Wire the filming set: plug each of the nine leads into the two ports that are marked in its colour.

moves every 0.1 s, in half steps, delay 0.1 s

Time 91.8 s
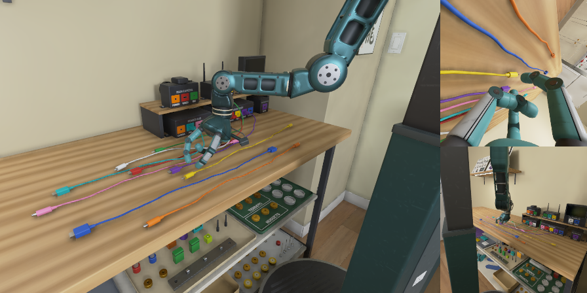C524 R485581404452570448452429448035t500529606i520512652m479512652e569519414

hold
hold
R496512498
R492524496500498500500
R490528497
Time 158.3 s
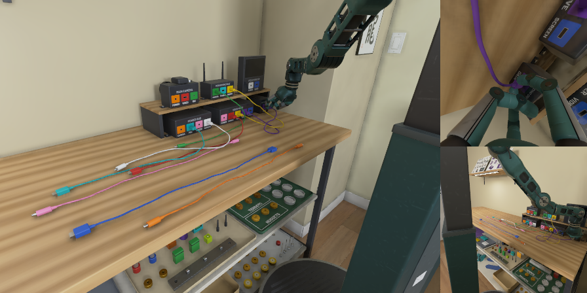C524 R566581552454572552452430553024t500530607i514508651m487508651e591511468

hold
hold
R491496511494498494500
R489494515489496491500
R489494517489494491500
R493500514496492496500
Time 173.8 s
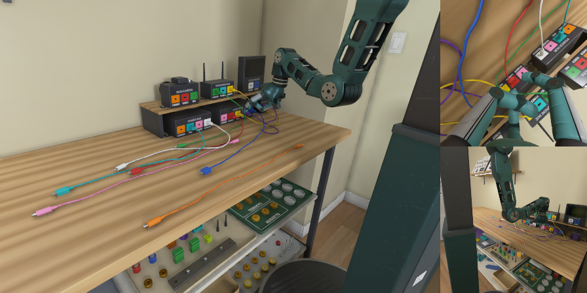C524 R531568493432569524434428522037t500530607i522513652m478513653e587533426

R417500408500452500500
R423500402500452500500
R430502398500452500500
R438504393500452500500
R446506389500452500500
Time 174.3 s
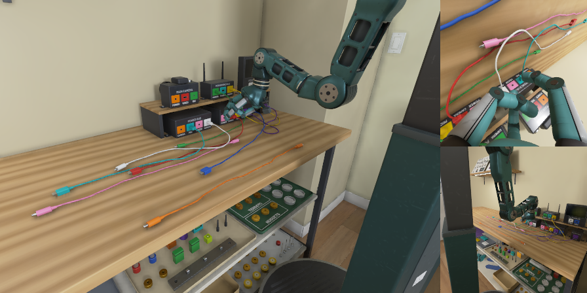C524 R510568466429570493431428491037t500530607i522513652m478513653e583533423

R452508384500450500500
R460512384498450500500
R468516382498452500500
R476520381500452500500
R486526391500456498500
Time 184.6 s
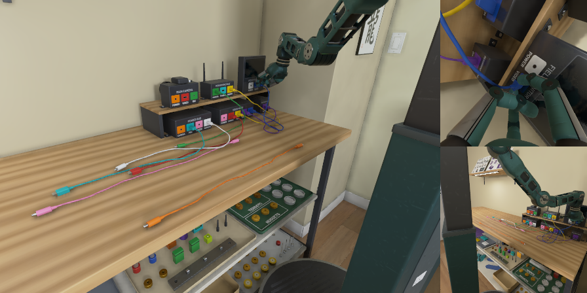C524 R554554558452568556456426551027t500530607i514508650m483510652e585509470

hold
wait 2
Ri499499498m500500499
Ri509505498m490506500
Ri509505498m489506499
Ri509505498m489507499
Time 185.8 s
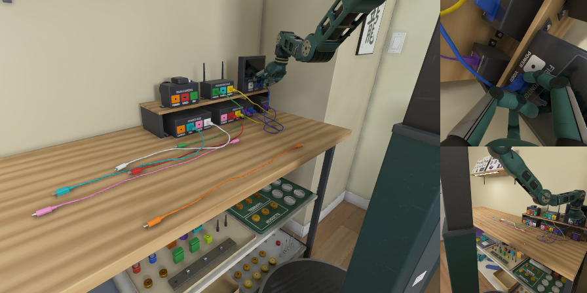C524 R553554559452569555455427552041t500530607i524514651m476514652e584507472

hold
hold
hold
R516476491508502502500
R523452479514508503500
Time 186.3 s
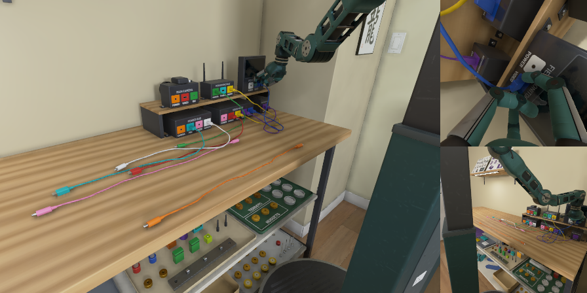C524 R553554559452569555455427552038t500530607i522513652m478513653e584507472

R500440454518522507500
R464440430517536511500
R433456411511546513500
R417474404505552518500
R411498403497556520500
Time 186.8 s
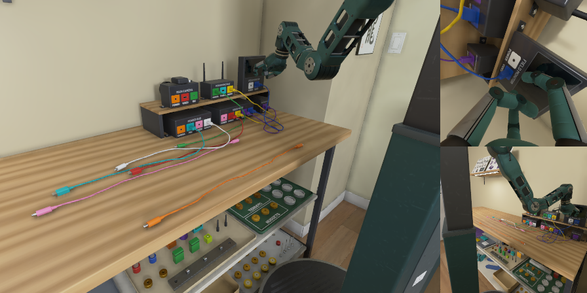C524 R549540545463558573473418551038t500530607i522513652m478513653e582520455

R415512400491556519500
R423526400487554517500
R430534398485552515500
R436542395485550511500
R442546395484548509500
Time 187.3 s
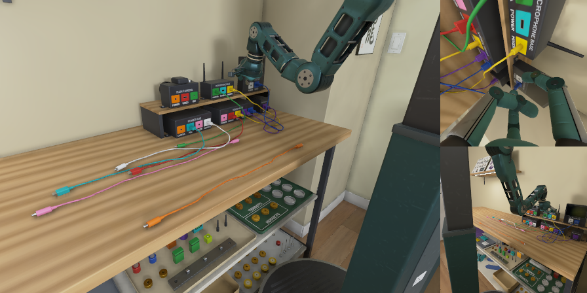C524 R528544519494560580513422561038t500530607i522513652m478513653e572526439

R448550395484548505500
R454552392482546501500
R460554392484544499500
R466554392488542497500
R470556389490542493500
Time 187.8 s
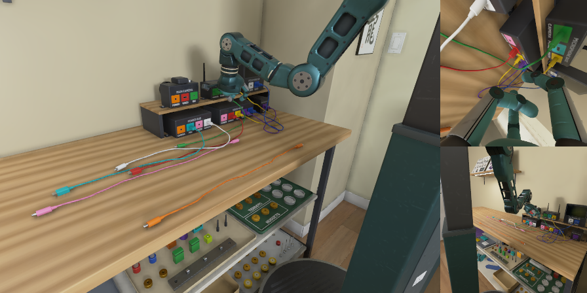C524 R516558490524571567541430559038t500530607i522513652m478513653e563526429

R474558389489540491500
R481560399491536490500
R489560412493530490500
R497556438496522494500
R500548464498514496500
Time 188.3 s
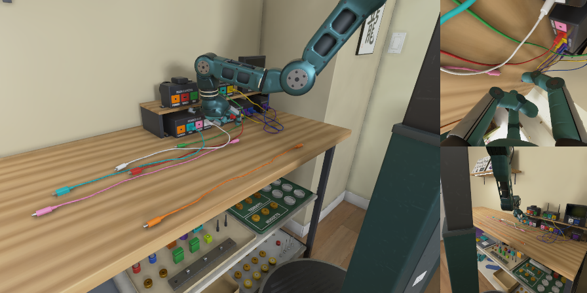C524 R511573462551571549553430547038t500530607i522513652m478513653e554523422

R503532482
R502516494
R502506498
hold
R500500500
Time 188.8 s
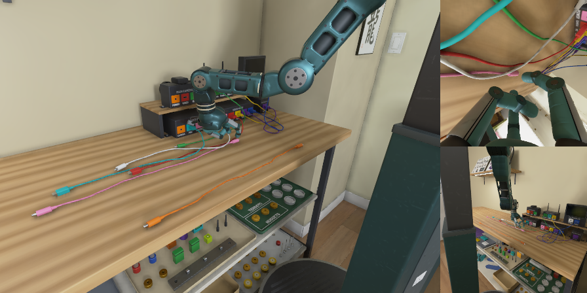C524 R511581456555570545555429544038t500530607i522513652m478513653e553522421

hold
Ri493496500m507496500
R500500500500502500500i484491495m517490494
Ri483490494m517490493
Ri483490492m517490491
Ri487492494m512493494
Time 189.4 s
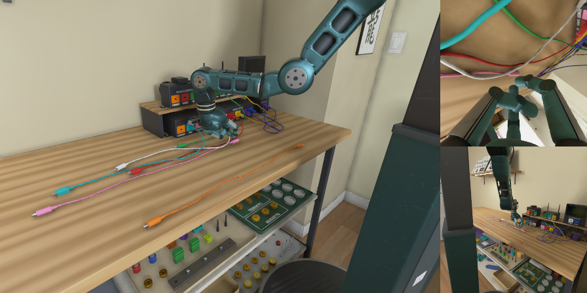C524 R511581456555570545555429544015t500530607i508504648m493504648e553522421

Ri490494495
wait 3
Rt500500499
Rt500500498
hold
hold
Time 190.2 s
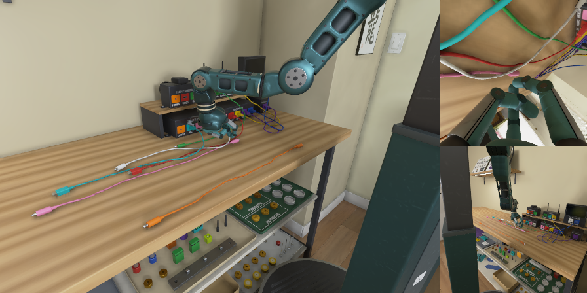C524 R511581456555570545555429544012t500530605i506503649m494503648e553522421

R492478494500498500500t500500501
R479458487500496500500
R460444472500494500500
R446442457500492500500t500500501
R441446449500492500500
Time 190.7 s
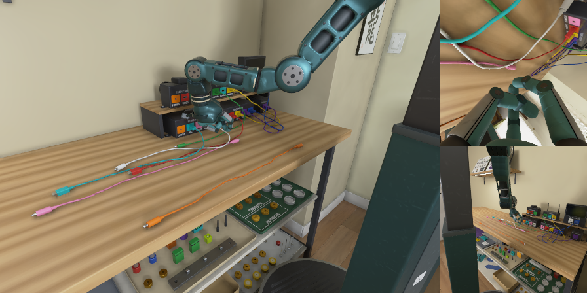C524 R506572452553571547554429546012t500530606i506503649m494503648e550521420

R447458449500492500500
R458472456498494500500t500500499
R468484466498494500500
R483494481
hold
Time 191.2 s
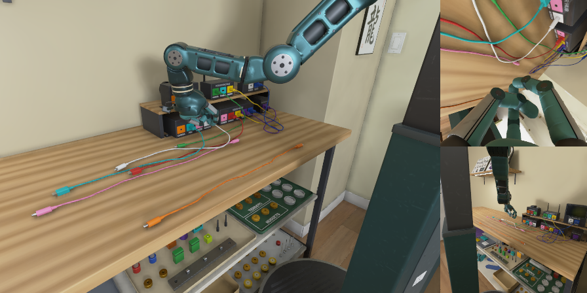C524 R494564440550571550550429550012t500530606i506503649m494503648e540514415

R500500500500500500500
Rt500500501
hold
R500510500e500510500
R500526500e500526500
R502542500e500540500
R500552500t500500499e500542500
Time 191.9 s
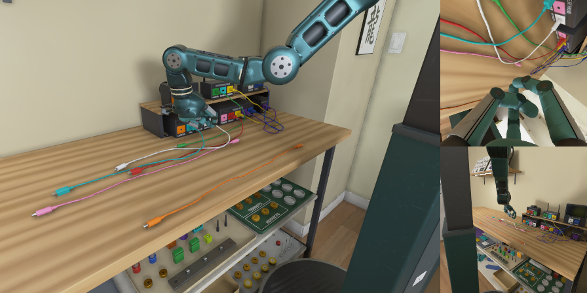C524 R493566440550571550550430550012t500530607i506503649m494503648e539516415

R500550500e500542500
R500544500e500540500
R500538500e500540500
R500532500e500540500
R500518500t500500501e498534500
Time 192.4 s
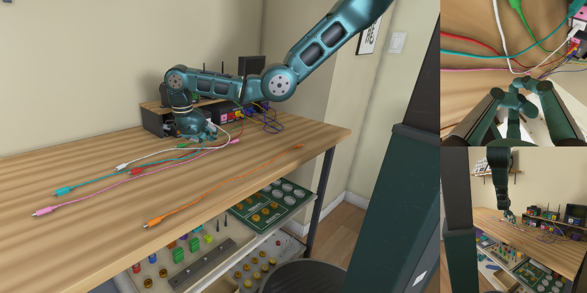C524 R494579440550571550550429550012t500530606i506503649m494503648e539527415

hold
hold
hold
hold
R500502500t500500499
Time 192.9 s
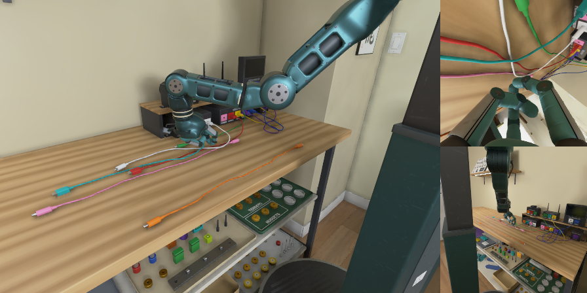C524 R493581440550571550550429550012t500530607i506503649m494503648e539531415

R500514502t500499498
R500526502
R500530502
R500526500t500500501
R500520500
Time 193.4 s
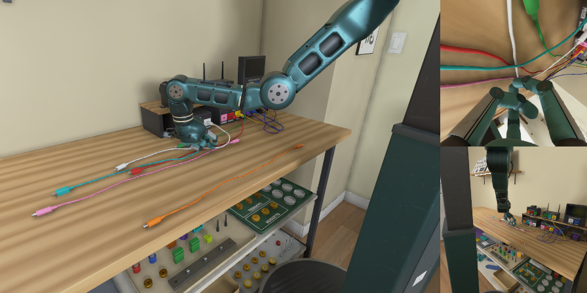C524 R493585440550571550550429550012t500529605i506503649m494503648e539531415

R500516496500498500500
R495508480500496500500t500500501
R490508462500492500500i489493492
R487508449500490500500i487492490
R485508443498490500500t500500499i489494493
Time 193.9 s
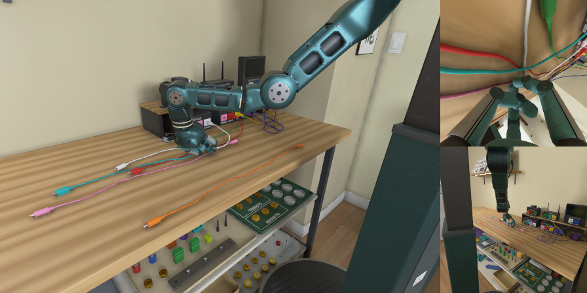C524 R493588437549570552549429550012t500529606i506504649m495503648e538530413

R487508441498490500500t500500498
R487508441498490500500i490494494m516491489
R487508441498490500500i490494494
R487508441498490500500t500500501
R487508443498490500500
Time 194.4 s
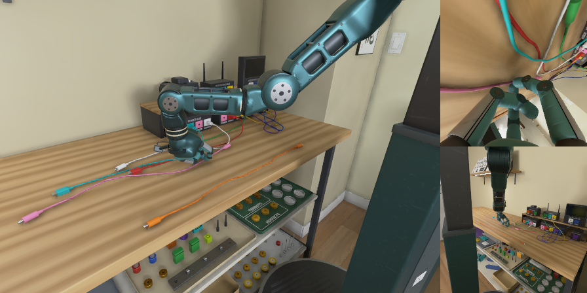C524 R489588423544570556544429555011t500529605i507504649m496503648e537528405

R487508449498490500500t500500502i489494493
R492508468
R497504486
R500492494
R500478498t500500498
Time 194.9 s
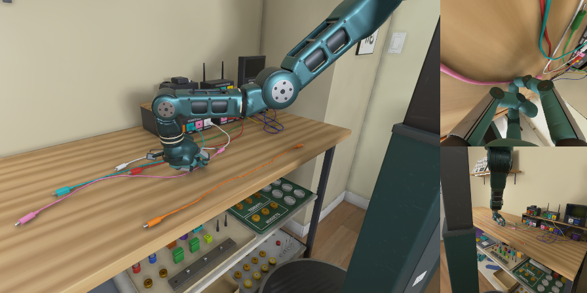C524 R487588414540571558541429558011t500529607i508505650m498501647e535526400

R500470500
R502472500
R502480500
R500488500t500500501
hold
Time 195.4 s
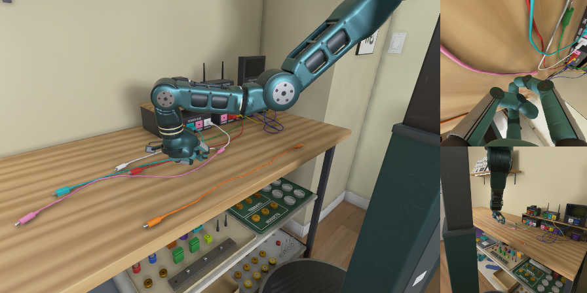C524 R487582413540571558541430558011t500529605i508505650m498501646e536527400

Rt500500501
hold
hold
Ri509505503m488507505
Rt500500499m486508506
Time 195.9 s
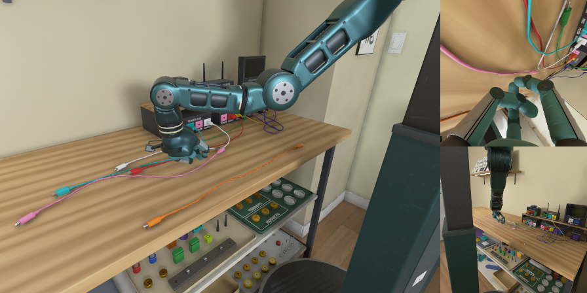C524 R487581413540571558541429558011t500529606i508505650m498501646e536527400

Rm486508506
Ri504502501
hold
hold
Rt500500501
hold
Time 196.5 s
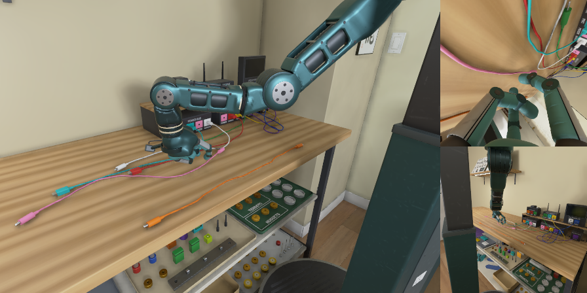C524 R487581413540571558541429558029t500529606i517510653m484510653e536527400

hold
R500496500
R500484500e498482500
R500472500e498466500
R500468500e498464500
R502480500e500480500
hold
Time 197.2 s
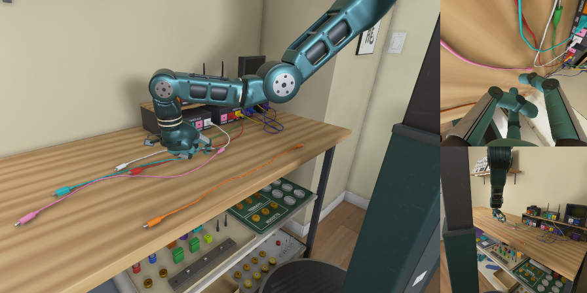C524 R487576413540571558541429558029t500529606i517510653m484510653e536522400

hold
hold
hold
R507488516500498500500
R516478533500496500500
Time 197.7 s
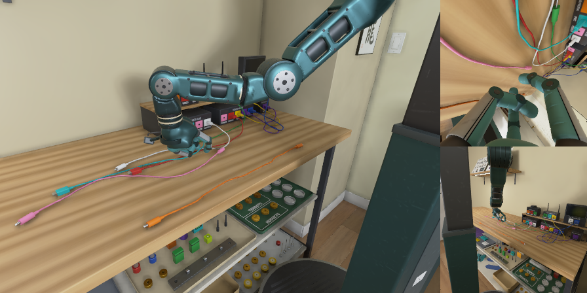C524 R487576413540571558541429558029t500529606i517510653m484510653e536521400

R531486556500494500500
R544502572502492498500
R548516572502492498500
R543524560500492500500
R532530540
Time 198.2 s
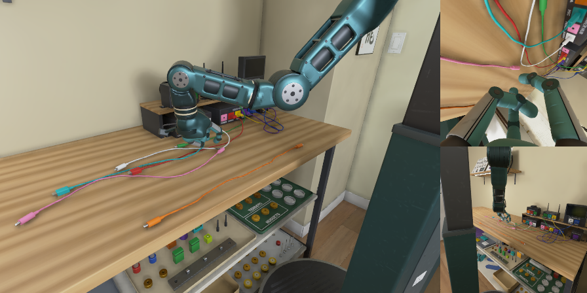C524 R495574428537571560537429560029t500529606i517510653m484510653e545530407

R521532523502498498500
R511524511
R504512506
hold
hold
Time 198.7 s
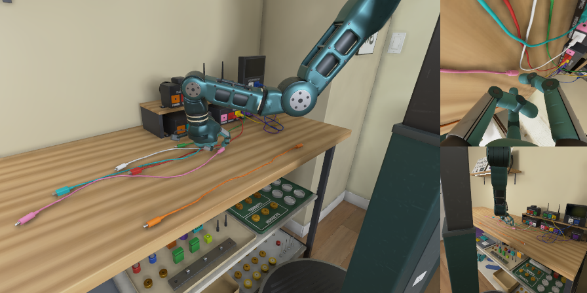C524 R500581434536570561535429561029t500529606i517510653m484510653e551534410

hold
R500512504
R500524508498500502500
R500530508
R500528506
